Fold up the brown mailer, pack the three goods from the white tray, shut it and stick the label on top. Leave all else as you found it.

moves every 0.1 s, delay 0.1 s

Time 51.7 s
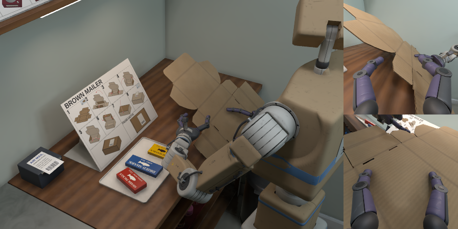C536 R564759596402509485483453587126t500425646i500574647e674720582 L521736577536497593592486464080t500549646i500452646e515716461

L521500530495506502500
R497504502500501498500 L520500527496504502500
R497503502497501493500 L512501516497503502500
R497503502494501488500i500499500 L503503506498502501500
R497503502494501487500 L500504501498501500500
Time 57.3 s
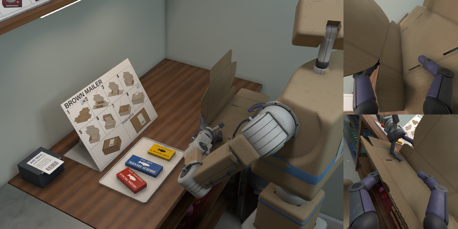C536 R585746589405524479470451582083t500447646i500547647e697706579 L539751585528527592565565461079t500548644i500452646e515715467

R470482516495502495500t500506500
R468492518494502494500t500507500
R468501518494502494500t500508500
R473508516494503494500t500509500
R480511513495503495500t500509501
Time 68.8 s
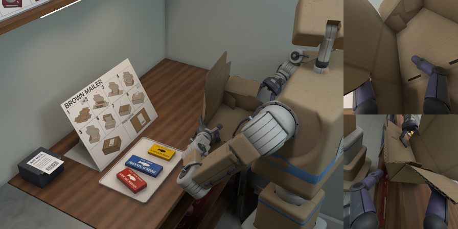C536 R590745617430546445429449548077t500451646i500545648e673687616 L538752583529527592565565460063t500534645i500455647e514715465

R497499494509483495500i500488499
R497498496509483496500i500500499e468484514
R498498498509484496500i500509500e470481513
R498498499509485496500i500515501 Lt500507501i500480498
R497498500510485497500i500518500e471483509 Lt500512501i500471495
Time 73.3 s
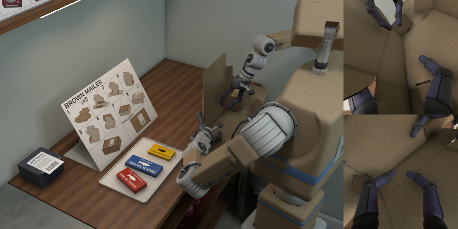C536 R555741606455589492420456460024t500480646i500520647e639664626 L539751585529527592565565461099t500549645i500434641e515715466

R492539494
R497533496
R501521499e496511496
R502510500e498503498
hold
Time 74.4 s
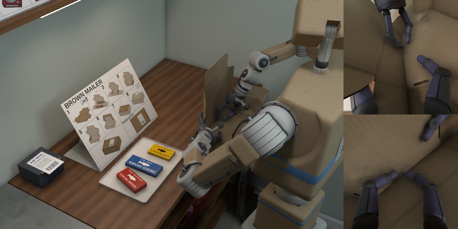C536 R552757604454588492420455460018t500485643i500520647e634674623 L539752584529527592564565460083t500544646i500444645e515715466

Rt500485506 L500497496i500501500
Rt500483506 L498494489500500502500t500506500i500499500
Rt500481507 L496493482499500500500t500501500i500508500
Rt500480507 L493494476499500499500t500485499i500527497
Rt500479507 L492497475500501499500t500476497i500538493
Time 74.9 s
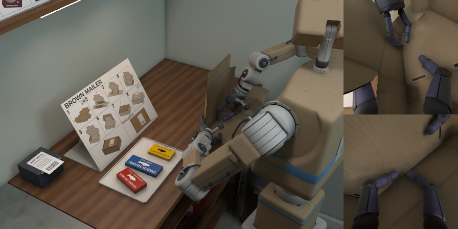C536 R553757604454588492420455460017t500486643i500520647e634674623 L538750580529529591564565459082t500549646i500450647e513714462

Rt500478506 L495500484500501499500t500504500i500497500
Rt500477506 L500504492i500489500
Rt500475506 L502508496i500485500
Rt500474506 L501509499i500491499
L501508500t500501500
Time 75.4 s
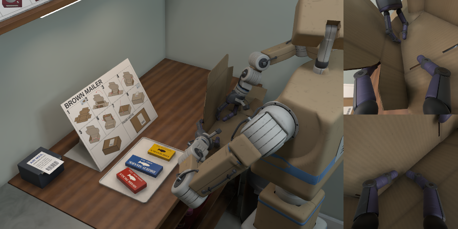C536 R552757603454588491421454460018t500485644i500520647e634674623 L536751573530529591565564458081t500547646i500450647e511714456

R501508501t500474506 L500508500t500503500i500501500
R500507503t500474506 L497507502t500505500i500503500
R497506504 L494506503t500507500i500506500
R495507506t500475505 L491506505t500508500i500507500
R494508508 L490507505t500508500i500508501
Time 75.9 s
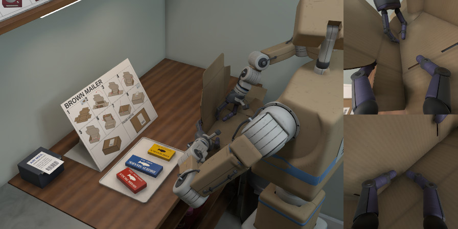C536 R551756603454588491421454460022t500481645i500520647e632674623 L536752573531528591565563458082t500544646i500445646e511714457

R495509507 L492507504t500509500i500508501
R497509505 Lt500509500i500508501
R499509504t500479504 Lt500509500i500507501
R500509504 L498508500i500507500
R501509504t500481504 L498509500t500509500
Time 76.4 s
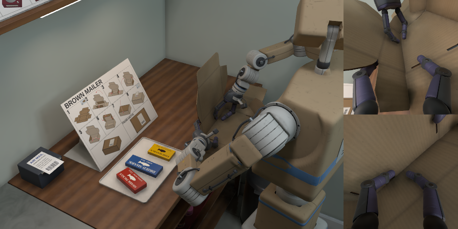C536 R550756604454588491420455460024t500479646i500519646e631673622 L534752575531528591566562458080t500547646i500450646e511714458

L498510500i500507500
Rt500482504 Lt500510500
Li500507500
Rt500483504 L498510500t500511500i500508500
Lt500512500
Rt500483505 Lt500505500i500500501
Rt500484505i500501501 Lt500508500
Lt500512500i500500501
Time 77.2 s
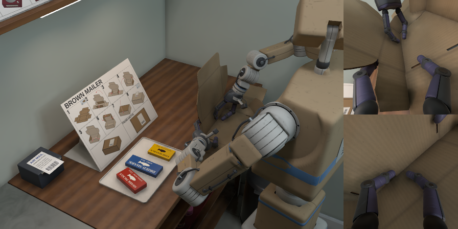C536 R550756604454588491420455460023t500480645i500520646e631673623 L534752574531528591566562458079t500546646i500451646e511714458

Rt500484504 Lt500517499i500502500
Ri500500499 Lt500521499i500504500
Lt500524497i500506499
hold
R499508503t500484504
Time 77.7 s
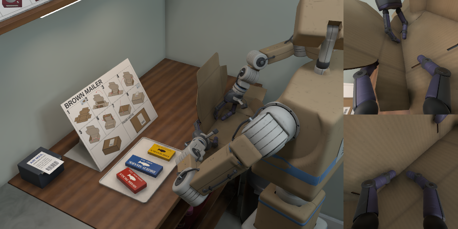C536 R550756604454588491420455460023t500481645i500520646e631673623 L534752574531528591566562458080t500547646i500451647e511714458

hold
hold
Lt500502500i500513500
hold
Rt500484505
Ri500501501 Lt500507500
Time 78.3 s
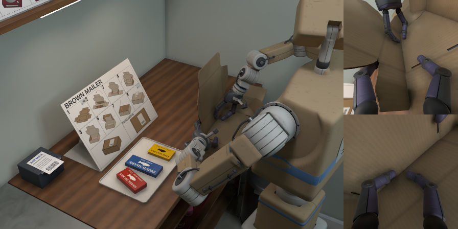C536 R550756604454588491420455460022t500481645i500520646e631673623 L534752574532528591566562458075t500546646i500454647e511714458

Lt500511500
R499508503500501500500 Lt500515499
Rt500485504i500501501
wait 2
R504498501500499500500i500502501
R510485499500497500500
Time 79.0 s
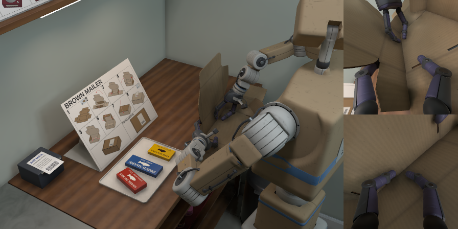C536 R550756604454588492420455460021t500481645i500519646e631673623 L534752575531528591566562458074t500547646i500456647e511714458

R517469499
R520458503499501501500t500503499
R520461505498503500500t500511498i500499500
R517470507497503500500t500511497
R516474508497504500500t500507498
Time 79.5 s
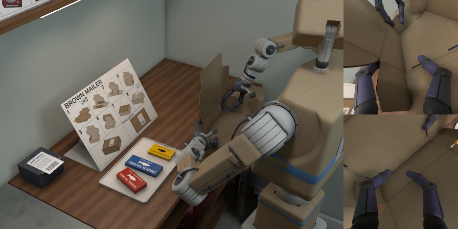C536 R558741605454588491421454460032t500472648i500521647e641665626 L534752575532528591566562458072t500547646i500459647e511714458

R516477507496504501500
R515484505491506506500e532494500
R516492504484508511500 Le500500502
R519495504478509514500
R521495505474510514500
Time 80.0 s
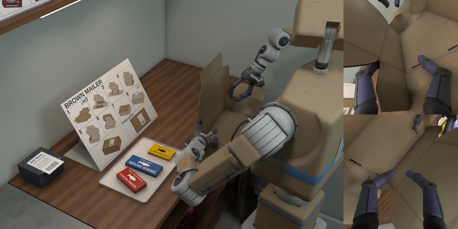C536 R566731609445582483422442477024t500479646i500520647e658662626 L534752575532528591567562458072t500547646i500459647e510714458

R526496506470510513500
R531497506468510512500
R536498507466511510500
R540500507466511507500
R543505506468512504500
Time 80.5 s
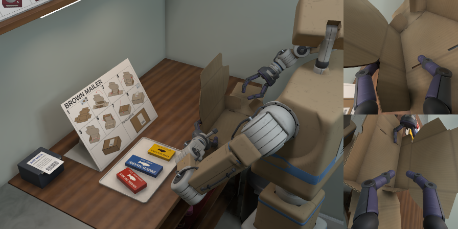C536 R581728612424550459437429530024t500479646i500519647e681666619 L534752575532528591566562458072t500547646i500459647e510713458

R543509505470512502500
R541515503473514501500
R536521501478515499500
R529527498481517499500
R522532496485517499500
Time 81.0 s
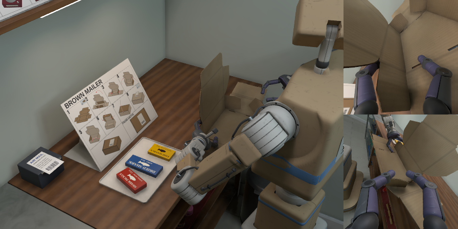C536 R603734615412526460452456576024t500479646i500519647e690667613 L534752575532528591566562458072t500547646i500459647e510713458

R515534494488517499500
R510534493491517500500
R506533493493517500500
R504530493495515500500
R502518495497509500500
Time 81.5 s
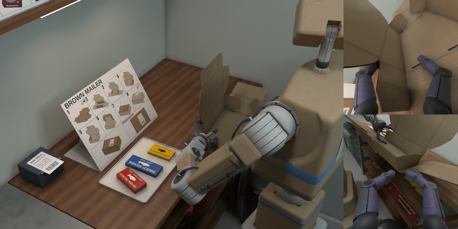C536 R610752613404522483478474594024t500479646i500519647e689682610 L534752575532528591566562458072t500547646i500459647e510713458

R500506498
hold
hold
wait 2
R499500500
hold
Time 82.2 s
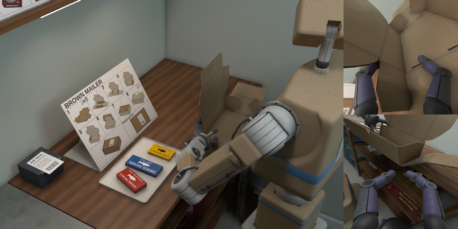C536 R611757613403521490485477596024t500479646i500519647e688687607 L534752575532528591566562458072t500547646i500459647e510713458

hold
hold
R490501503501500501500t500489500i500512500
R480502507501499502500t500477500i500524500
R477503508501499502500t500475500i500527500
R479500508502499502500i500519499e486510504
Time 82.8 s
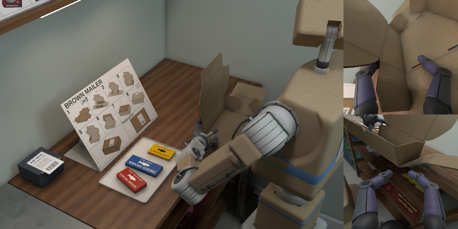C536 R605758615402519489485475596054t500464647i500534648e684691608 L534752575532528591566562458072t500547646i500459647e510713458

R489489507507497502500
R499477505512494502500
R503474501512493501500
R501477498510494501500
R500479498508494502500
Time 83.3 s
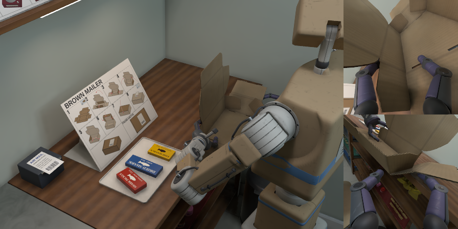C536 R602751617403518485479462590079t500452646i500547647e684685611 L534752575532528591566562458072t500547646i500459647e510713458

R499479497507493502500i500501500
R498482494507492502500
R497485492507491502500
R496486491507491502500i500501500
R496488491507491502500
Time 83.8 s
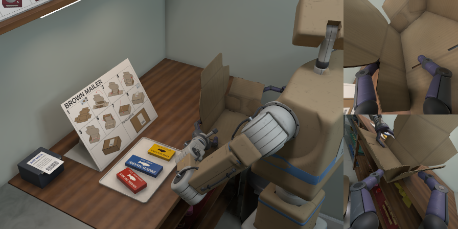C536 R601741615405517475469449580079t500452646i500548647e687677613 L534752575532528591566562458072t500547646i500459647e510713458

R496492492507490502500
R494496492507490502500
R494498492507490503500 L499510498501499506500
R493498492507490503500 L500509498502499508500
R485498495509489503500 L500509498502499508500
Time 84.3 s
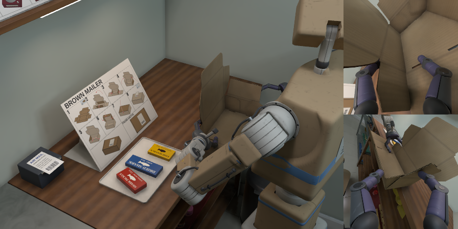C536 R599738610410517460459437566080t500452646i500549646e685675614 L534752575531528591566563458071t500547646i500459647e510713458

R476498498510488502500 L499509498502499508500
R472499499506491500500 L499509499503499508500
R472500497501496497500 L499509499503499508500
R476502491496501491500 Lt500504501
R481505486493503486500i500499501 Lt500507501
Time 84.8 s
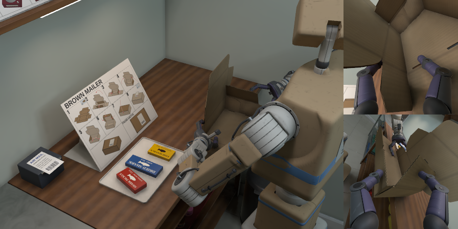C536 R588738608417520448451430552081t500451646i500549646e677677618 L535751574529527592561569461067t500547646i500463647e511714457

R484509485492504484500 Lt500510501
R487511487494504484500e491496505 Lt500517500
R494509493499499488500i500498500e490493506 Lt500522499
R502505499504493492500t500505500i500492500 Lt500526497
R507503502507490494500t500506500i500490500
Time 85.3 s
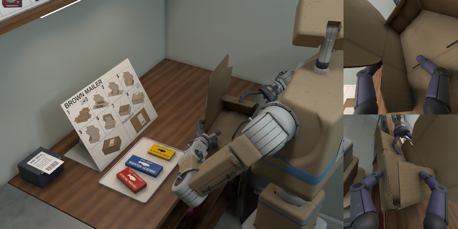C536 R581743602422535448438449559082t500451646i500550647e673674621 L534751574529527592560570461066t500545647i500463647e511714457

R509502503507489495500
R509502503507489495500t500497500i500499500
R508502503507489495500i500502500
R506501503507488496500
R504500504507488497500
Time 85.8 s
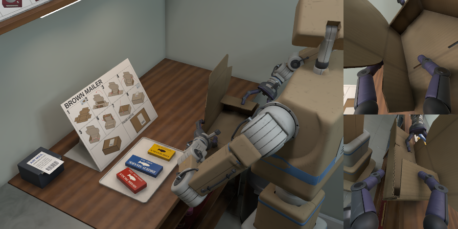C536 R585745604437549440424449539080t500453646i500550647e668669623 L534751575529526592561569461067t500548647i500464647e510714457

R502500504507489497500i500496500
R502501504507489497500i500495500 L500511498
R502501503507489498500i500493500
R502501503508488497500
R499500505509487497500i500492500
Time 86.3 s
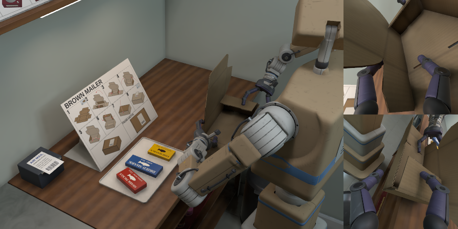C536 R587746607452559435416448515084t500452646i500552646e659665626 L534751575529526592561570461067t500548647i500464647e510714457

R495499508510486496500i500492500
R494499509510485496500i500492500
R492499509510486496500i500493500e466492499
R489500508511492498500e480497499
R487501506510498500500
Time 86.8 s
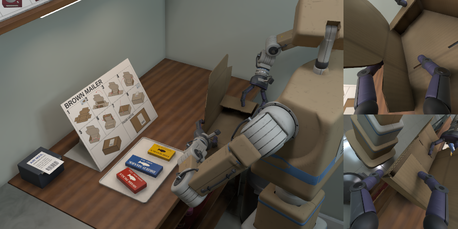C536 R585746611472573437413453483078t500452646i500547646e644659627 L534751575529526592561570461067t500548647i500464647e511714457

R491501503506501501500
Ri500499501
Rt500503500i500500501
Ri500501501
R499500500501499500500t500507500i500490500
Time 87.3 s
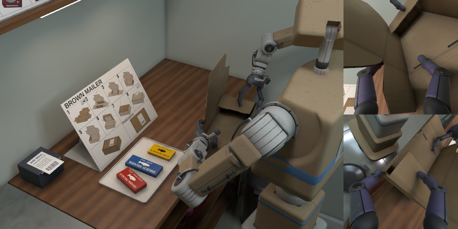C536 R582747613473578444414454478079t500449646i500545647e642659626 L534751575528526592561570462068t500548647i500464646e511714456

R505500502504494502500t500520499i500472496
R508501503507488504500t500531496i500456488
R500502504508485504500t500532494i500456485
R488502504509485504500t500532490i500463484e479499497
R481501502509485504500t500533488i500474490
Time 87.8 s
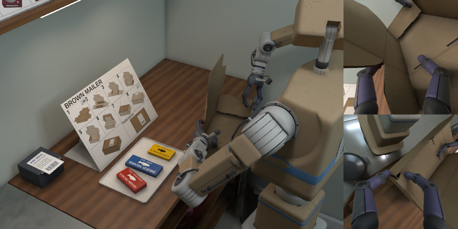C536 R583748616479583448422454458026t500470645i500512640e640657626 L534751575528526592561570462068t500548647i500463646e511714456

R479502500509485504500t500532488i500481494
R484504499511487503500t500526490
R490506497512490502500t500525491i500480491e492501498 Lt500503498
R492508495513490502500i500478489 Lt500504497
R492510495513489502500 Lt500506496
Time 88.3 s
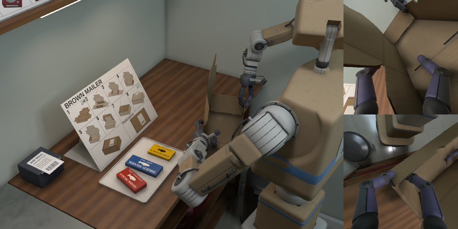C536 R578749618487592462434463435010t500479643i500506639e631655624 L534751574528526592560570462069t500545646i500460646e511714456

R492512496514489502500 Lt500512497
R492514497514488502500 Lt500518499
R493516497514487502500 Lt500520500
R494516497513487502500
R495517498511488503500
